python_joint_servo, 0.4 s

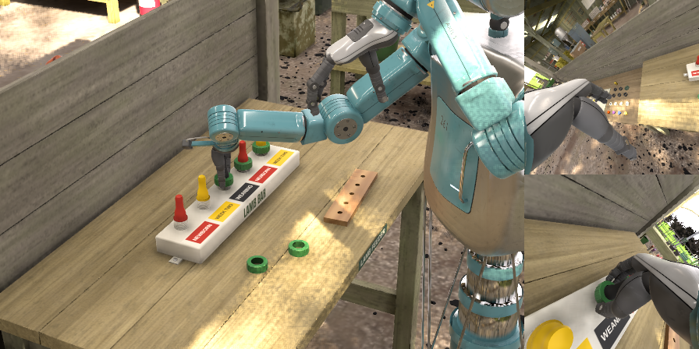R joints 52 5 -5 56 -30 -110 97, 559 -364 75, 1 0 -100, -27 -96 0, 45, tips 15 16 125, 24 75 125, 6 76 125. L joints 115 45 -54 100 81 -114 49, 459 251 529, 0 0 -100, -100 0 0, 96, tips 15 12 123, 21 -106 124, 4 -106 125. Torso joints 332. Base. Camera 885 1430 1087, -20 -85 -48, -97 24 -2
right.servo_j([0.903, 0.086, -0.092, 0.985, -0.528, -1.911, 1.694])
right.gripper.move(0.045)
right.move_thumb(0.015, 0.016, 0.125)
right.move_index(0.024, 0.075, 0.125)
right.move_middle(0.006, 0.076, 0.125)
left.servo_j([2.007, 0.792, -0.939, 1.746, 1.408, -1.996, 0.851])
left.gripper.move(0.096)
left.move_thumb(0.015, 0.012, 0.123)
left.move_index(0.021, -0.106, 0.124)
left.move_middle(0.004, -0.106, 0.125)
torso.move(0.332)
base.move(0.000, 0.000, 0.000)

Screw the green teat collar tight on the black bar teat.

right.servo_j([0.598, 0.304, -0.198, 1.527, -0.196, -1.637, 1.015])
right.gripper.move(0.053)
right.move_thumb(0.015, 0.012, 0.125)
right.move_index(0.024, 0.080, 0.125)
right.move_middle(0.006, 0.080, 0.125)
left.servo_j([2.006, 0.792, -0.940, 1.747, 1.408, -1.995, 0.851])
